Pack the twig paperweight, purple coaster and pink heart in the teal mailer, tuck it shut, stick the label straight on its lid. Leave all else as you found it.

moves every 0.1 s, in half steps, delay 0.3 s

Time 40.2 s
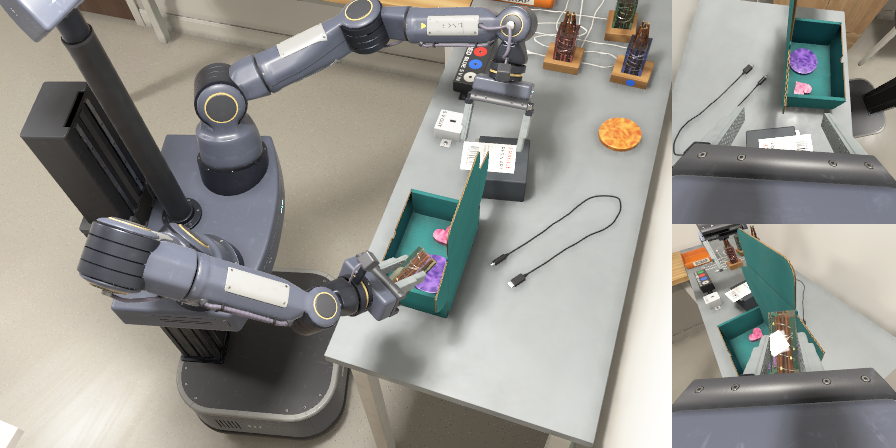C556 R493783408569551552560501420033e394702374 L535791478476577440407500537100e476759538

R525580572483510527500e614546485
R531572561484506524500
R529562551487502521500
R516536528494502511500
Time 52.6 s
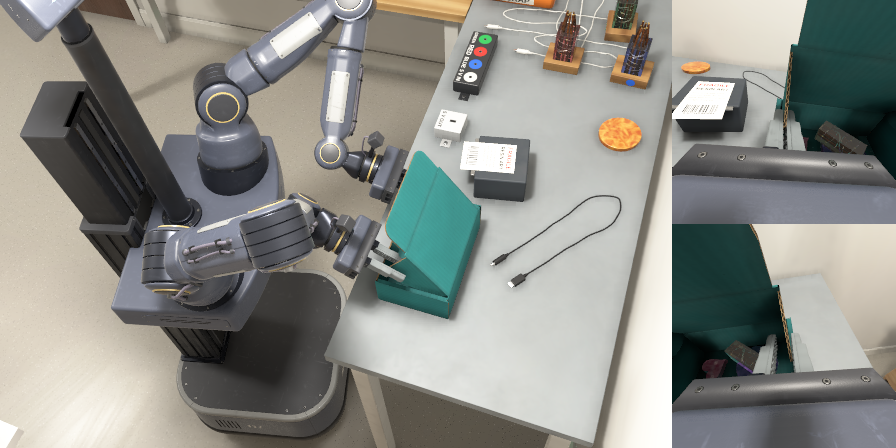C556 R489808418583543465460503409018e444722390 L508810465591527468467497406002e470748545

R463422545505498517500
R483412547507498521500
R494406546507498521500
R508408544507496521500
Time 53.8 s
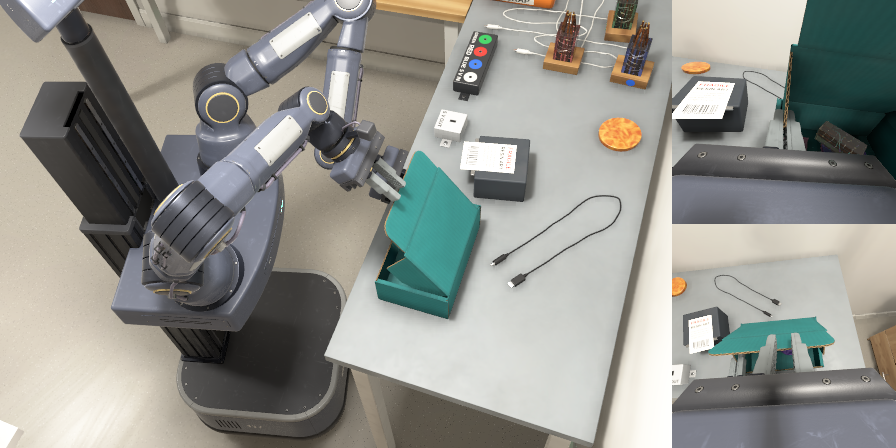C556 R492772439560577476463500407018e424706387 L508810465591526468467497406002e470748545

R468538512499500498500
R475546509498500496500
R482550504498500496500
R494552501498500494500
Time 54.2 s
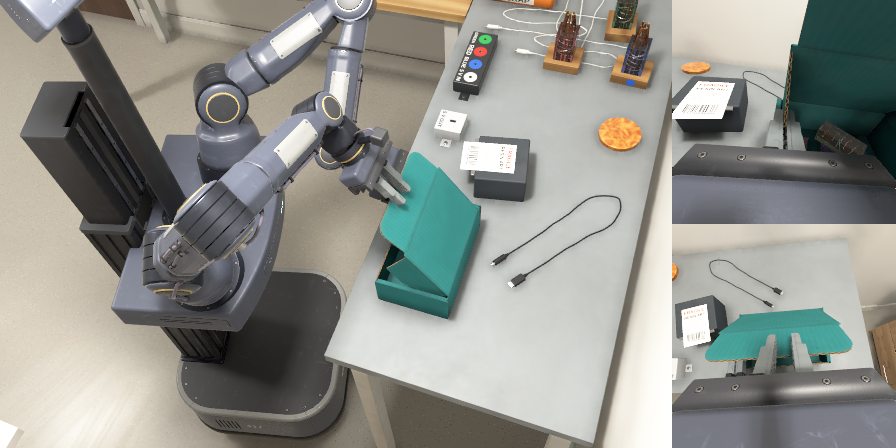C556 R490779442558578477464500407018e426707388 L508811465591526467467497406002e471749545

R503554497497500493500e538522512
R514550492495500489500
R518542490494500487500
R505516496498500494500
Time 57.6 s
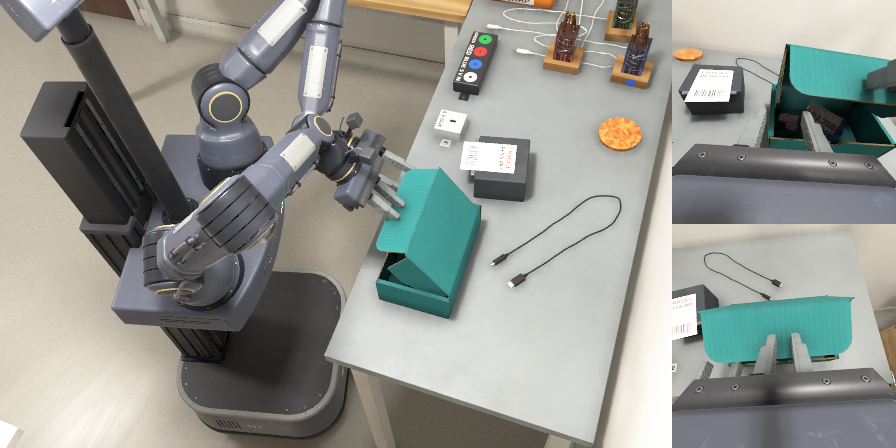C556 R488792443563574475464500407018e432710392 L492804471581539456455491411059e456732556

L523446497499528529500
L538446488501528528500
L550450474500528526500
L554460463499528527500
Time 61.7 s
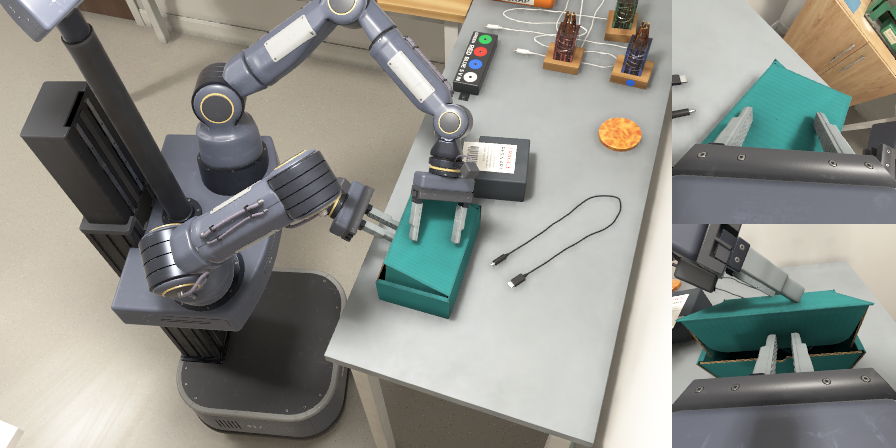C556 R486815444584544468464500407018e454729417 L503810435479566428409461490080e470738533

R483464470500488504500 L490520502495500469500
R498462440501480506500 L492522501495500469500
R512468416499474507500 L492520501495500469500
R518474405500470509500 L494520501495500469500
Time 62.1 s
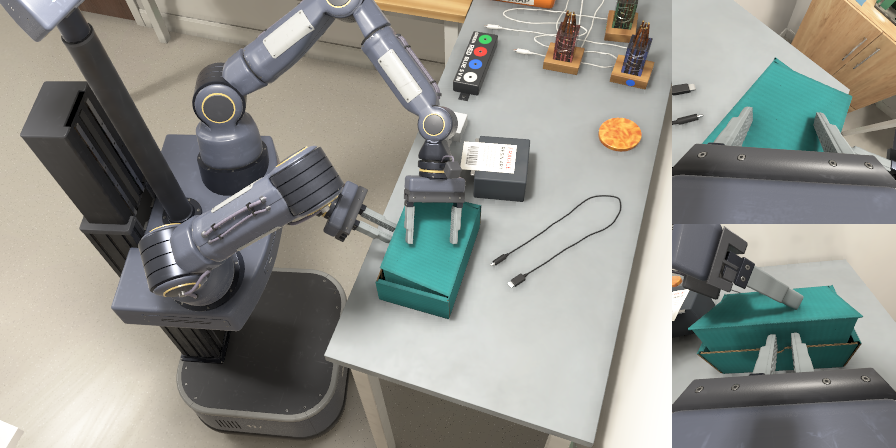C556 R482813443585544471467500405018e451724414 L502813436491566425403479492080e468737538

R518474407500470509500 L496518500494500472500
R518472405500470509500 L496510500496500482500
R515474415499472507500 L498504501
R507484447498482505500
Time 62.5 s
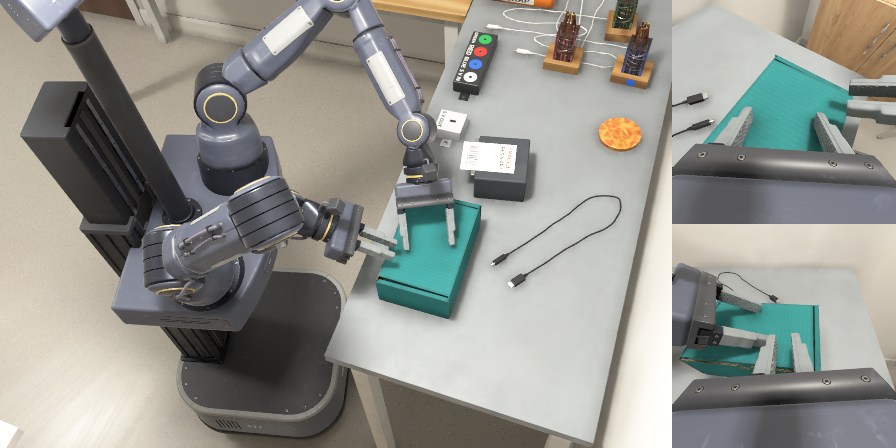C556 R485807428586549485484498401018e438714392 L501817436505564423400498492080e468739541

R501496482
hold
hold
R505502507500484504490 L502480510507498491460
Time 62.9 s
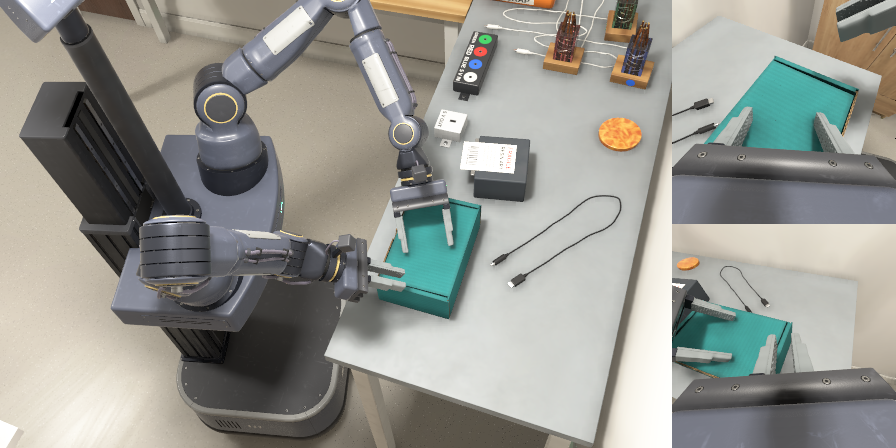C556 R488802410585553501503496400018e412705376 L500817436509562422400505492080e468740543

R512506512500468509500 L506456524514496481460
R511508510498464512500 L511450541517494475460
R511510510498464512500 L517464560520492472460
R512510512498462512500 L522474571522492471500
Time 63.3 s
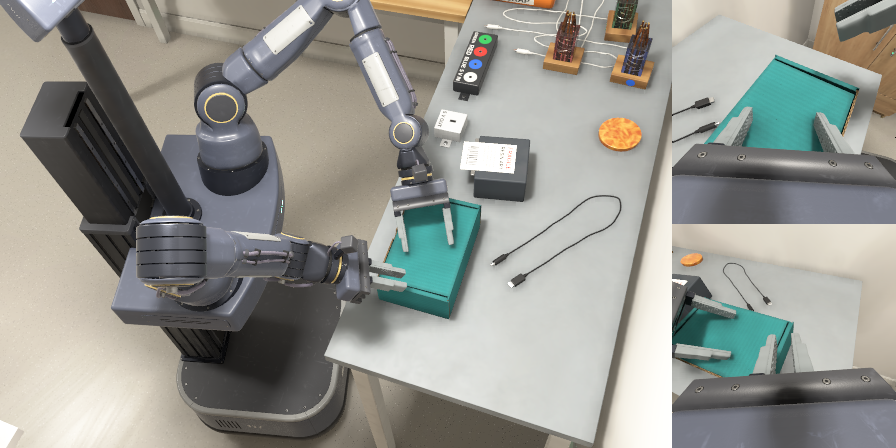C556 R489803411583556507511496401018e410705374 L501815438512563424401509492078e464733542

R509510511498462512500 L521480574522492471500
R510510509498462512500 L523482577524492470500
R508508509500466511500 L521486578524492470500
R504504505501480506500 L520492576522492471500
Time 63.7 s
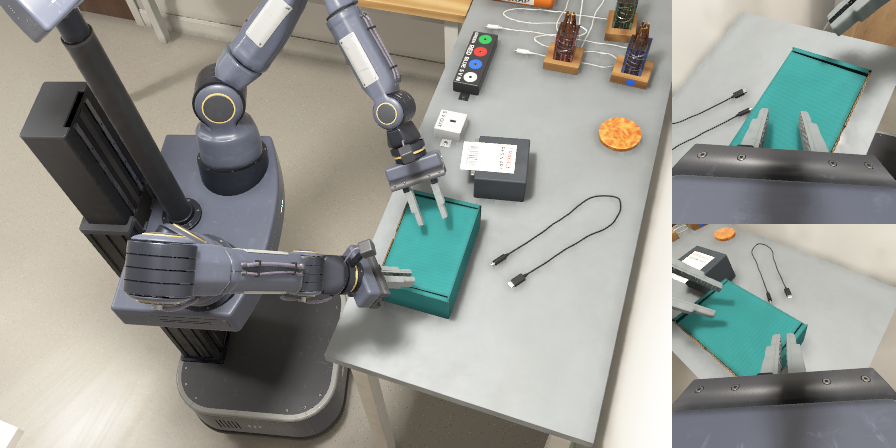C556 R492805413574562526535497406006e408708370 L504808448528569433405528490032e455720541

L519496573523492473500
L518502571523492473500
L518506566522492471500e481474441
L517512565522492471500e493482433
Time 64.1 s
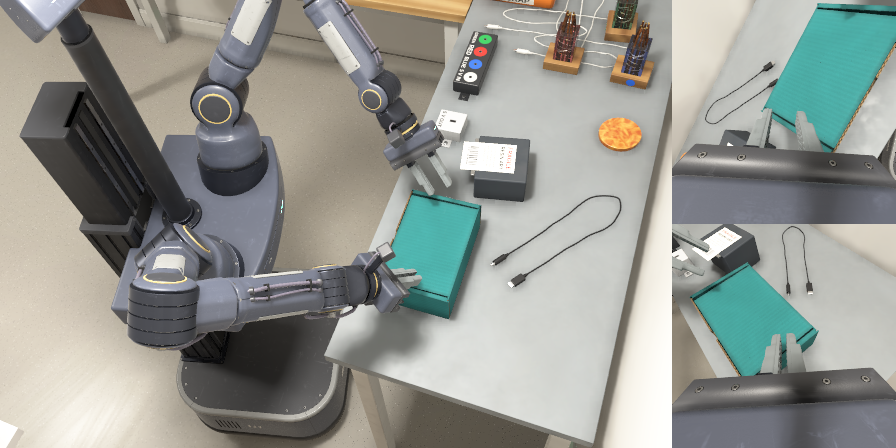C556 R494807414562567541556500417006e407716359 L510805467550571450416553492030e441707535

L516516561524492470500e505492437
L516522561524490470500
L513526560524490470500
L511528556522490471500
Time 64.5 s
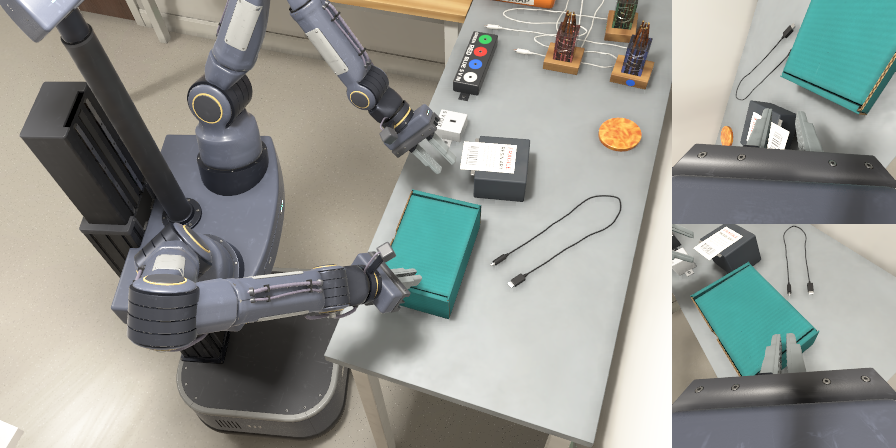C556 R494807415562567541556500417006e407716359 L514807480565566463428569497030e438703526

L512528552520492472500
L505516533513496484500
L501506513504498494500
hold
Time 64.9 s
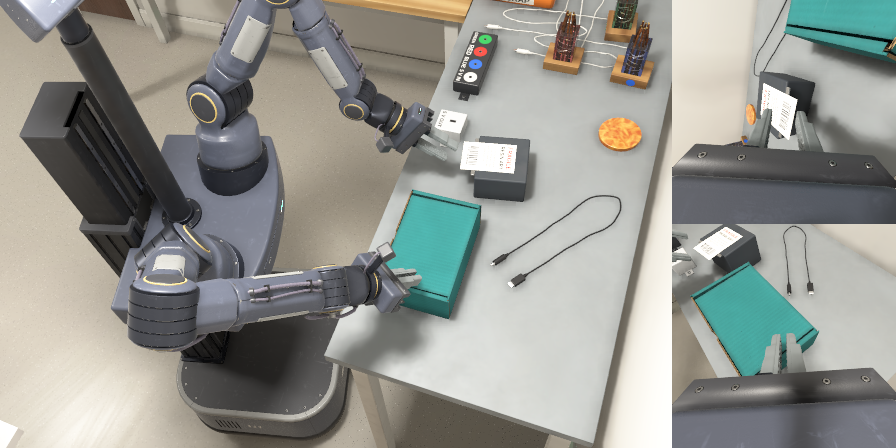C556 R494807415562567541556500417006e407716359 L517812492581555478445583506030e445706515

hold
L514508496
L530516494
L534520494
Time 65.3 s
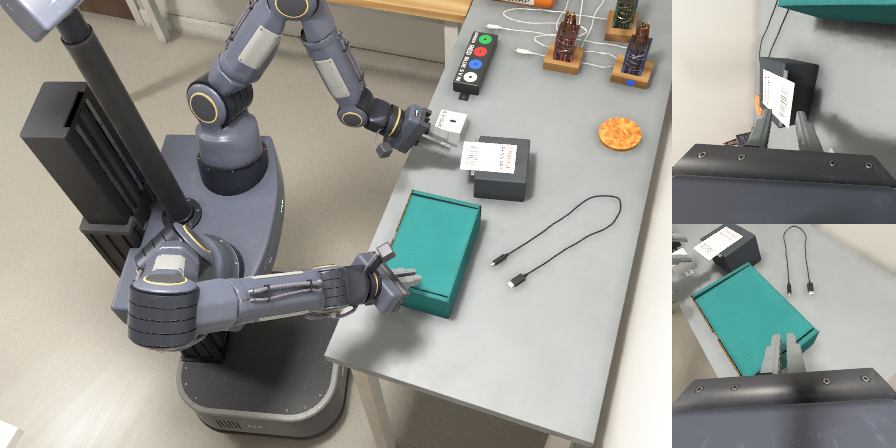C556 R494807415562567541556500417006e407716359 L518814497585550483451587510030e449709512

L529516496e521520484
L524514496
L522512495
L510496498
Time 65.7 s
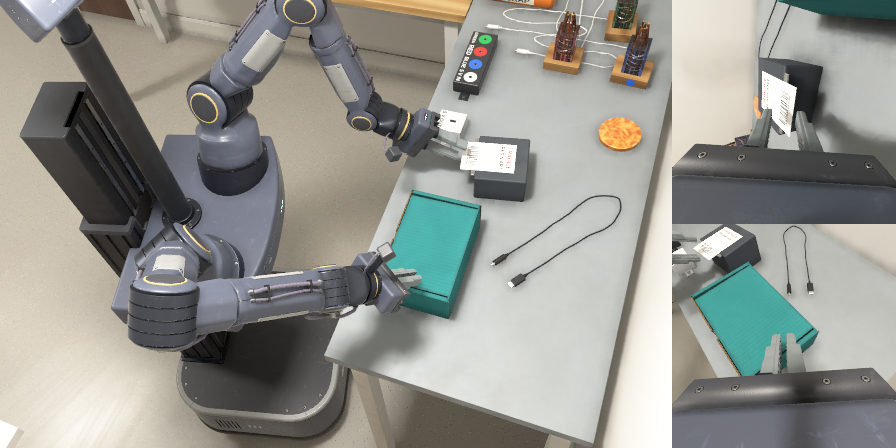C556 R494807415562567541556500417006e407716359 L524818495585550483451587510030e454714509

L496480502
L492482501
hold
hold
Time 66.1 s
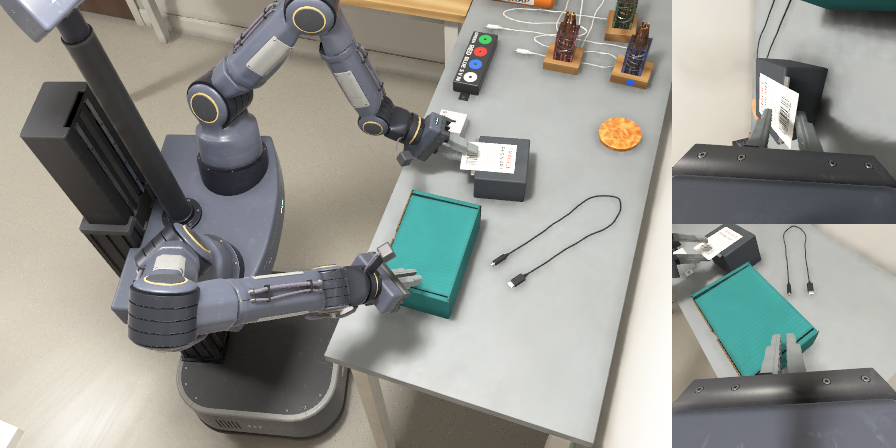C556 R494807415562567541556500417006e407716359 L528819494585550483451587509030e455714509

hold
hold
hold
L499498503
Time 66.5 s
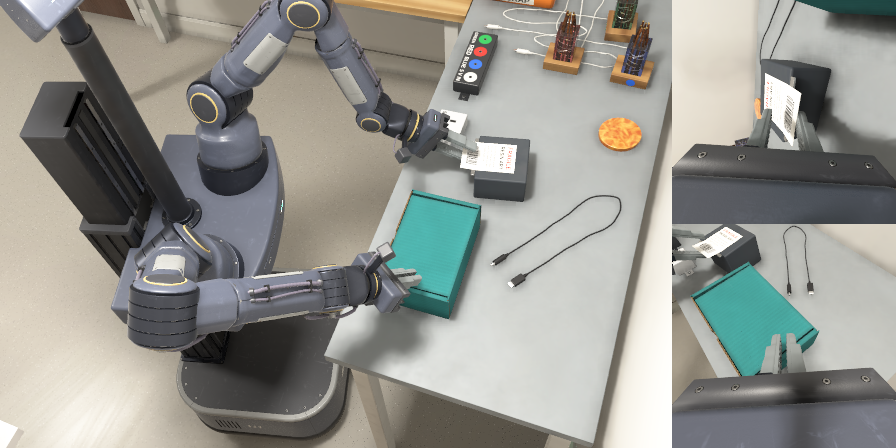C556 R494807415562567541556500417006e407716359 L527817494585550483451587510030e454714509

hold
L499498503
hold
hold
L498498501500500500470
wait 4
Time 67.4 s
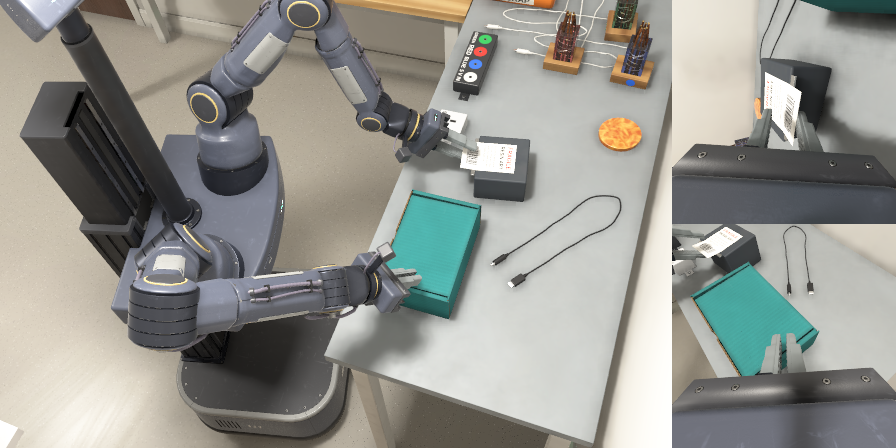C556 R494807415562567541556500417006e407716359 L527817495585550483451587510030e454713509

hold
hold
hold
L504488500
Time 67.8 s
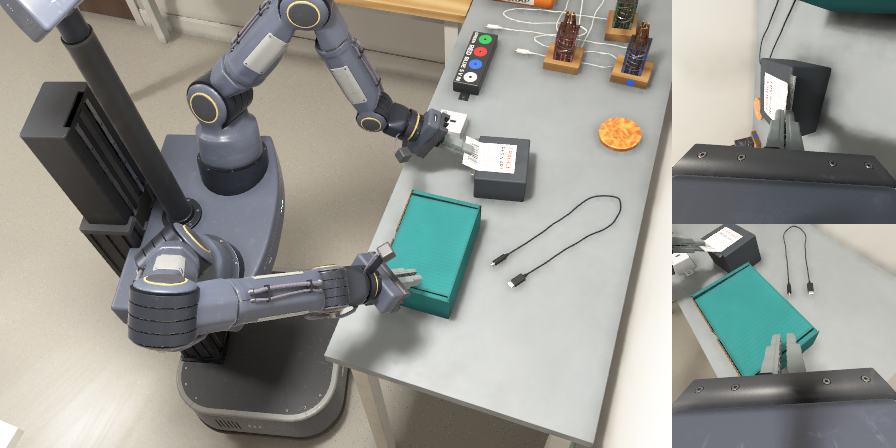C556 R494807415562567541556500417006e407716359 L527817495585550483451587510000e454713509

L511474500
L511448500
L504434498
L493422490500502500500
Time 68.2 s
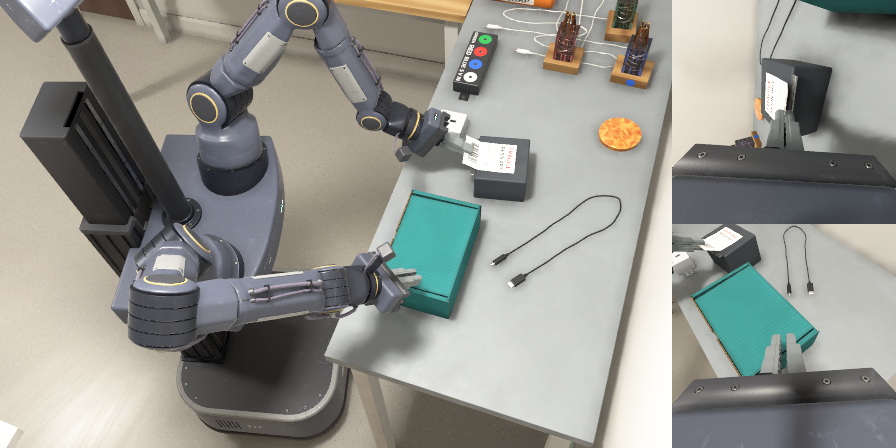C556 R494807415562567541556500417006e407716359 L528816495585550483451586510000e453713509

L483428477
L467450449500504500500e446470476
L451480423500508500500e464484452
L446496410500508500500
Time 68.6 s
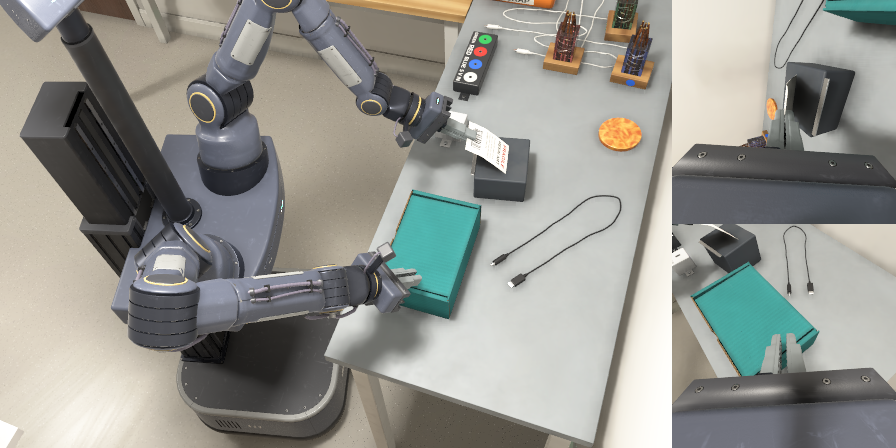C556 R494807415562567541556500417006e407716359 L528801493585550482451587510000e443705513

L446502410500508500500
L442504407500508500500
L444504411499508498500
L444504411499510498500
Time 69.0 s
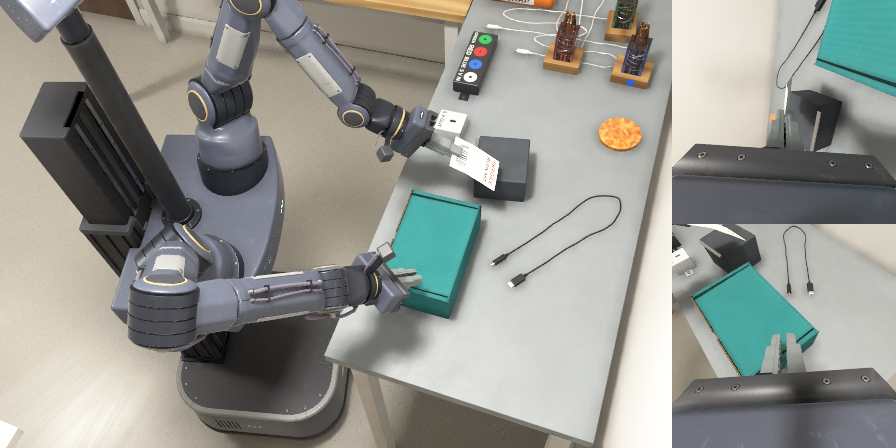C556 R494807415562567541556500417006e407716359 L517798473583550477451586513000e432700502

L443504409500510500500e461504436
L444502411500508500500
L448502416500508500500
L467500449
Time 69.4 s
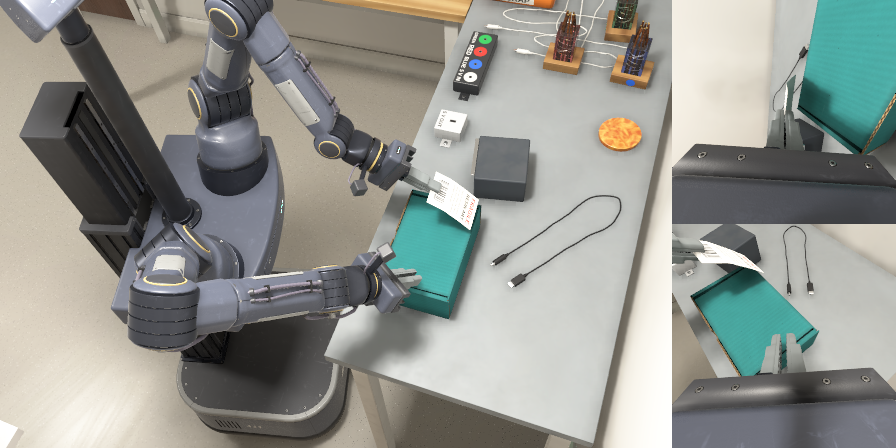C556 R494807415562567541556500417006e407716359 L505799453582550472453587516000e425700489

L487500484
hold
hold
hold
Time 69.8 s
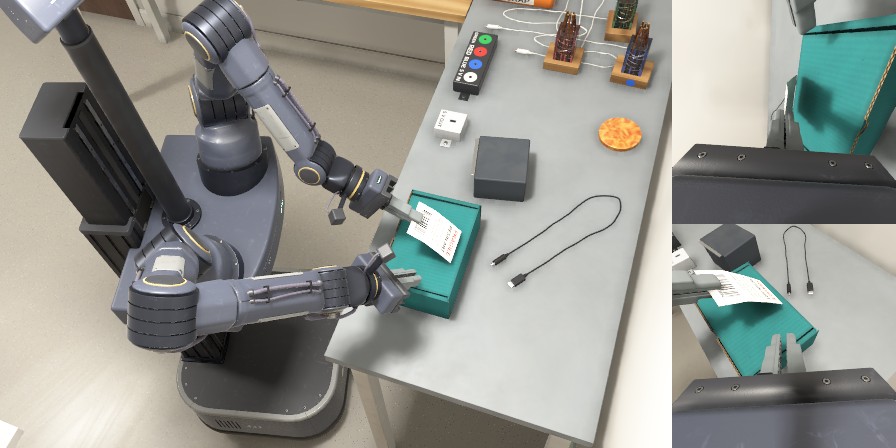C556 R494807414562567541556500417006e407716359 L497799441581550469453587518000e419701481

hold
L499514503
L497528503499500498500
L492532506498500494500
L483526507496500491500
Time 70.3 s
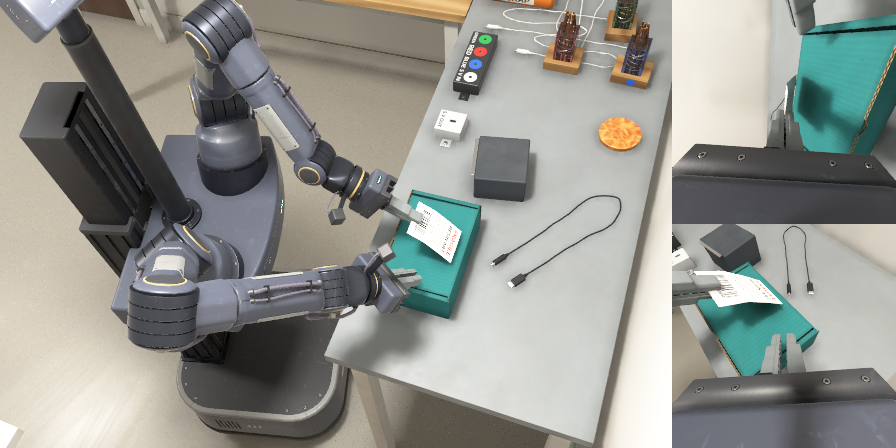C556 R494807414562567541556500417006e407716359 L497799441581550469453587518000e419701481

L482524508496500491500
R501498506 L484524509496500491500
R519502529 L489522505496500491500
R538508551 L489522505496500491500
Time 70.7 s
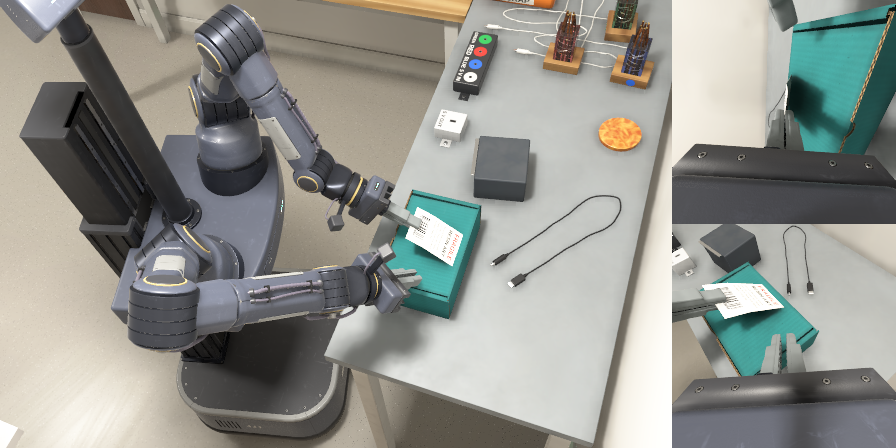C556 R494807415562567541556500417006e407716359 L495806442583546468457589516000e425706475

R544508561 L492522506497500493500e511530465
R547508563 L493522505497500493500e511532465
R543508560 L493518503497500493500
R543510560 L494518502497500493500
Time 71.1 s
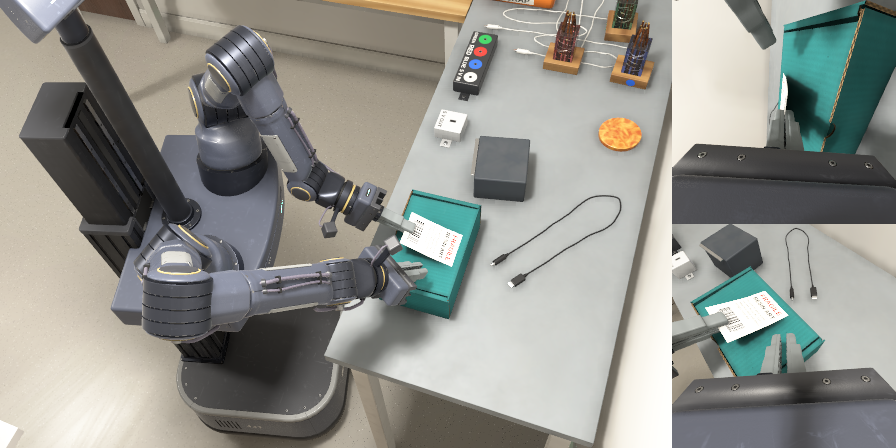C556 R499808422562567542556500417006e419715366 L493811443586539467463592514000e428713467

R534520548 L497510503
R524530535
R510532518
R501530506
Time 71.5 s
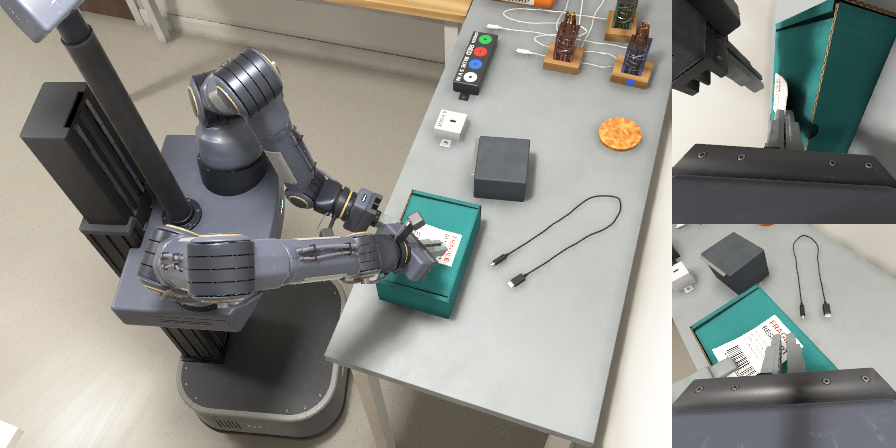C556 R509811435562567542556500417006e431716378 L492816444588534466468594512000e431718462

R498518501
hold
hold
L499500503500500500510
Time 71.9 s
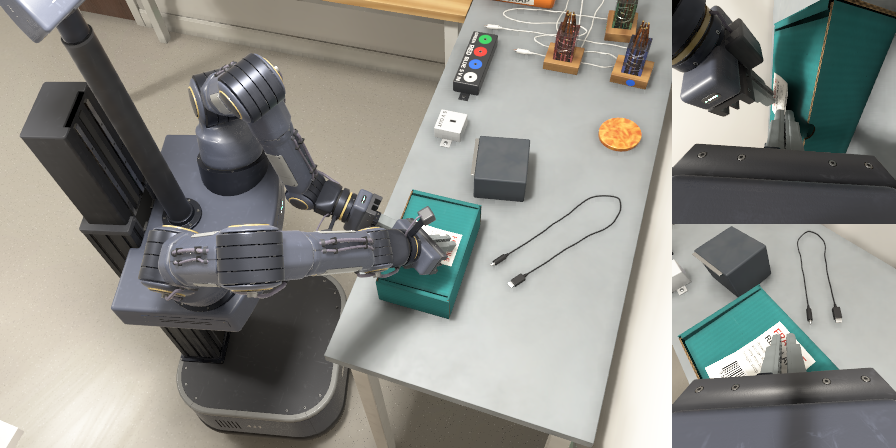C556 R512817438562566541556500417006e437719379 L492816444588534466468594512000e431718462

hold
hold
hold
hold
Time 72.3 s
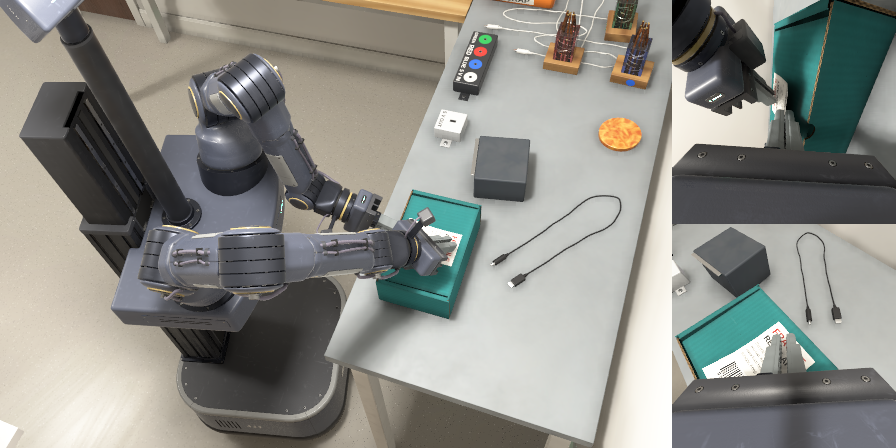C556 R512817438563566542556500417006e437719379 L492816444588534466468594512000e431718462

L498498501
hold
hold
L482496508
